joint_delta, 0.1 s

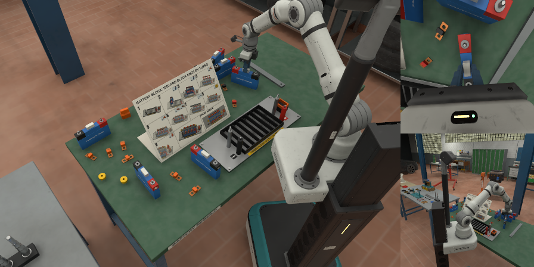R joints -22 49 85 0 46 -35, 632 234 107, -1 0 -100, 84 -54 -1, 19. Torso joints 593. Base. Camera -640 568 1117, 65 -5 -76, -8 -100 -1

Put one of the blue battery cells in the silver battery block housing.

R500500500500500500488 B500500500
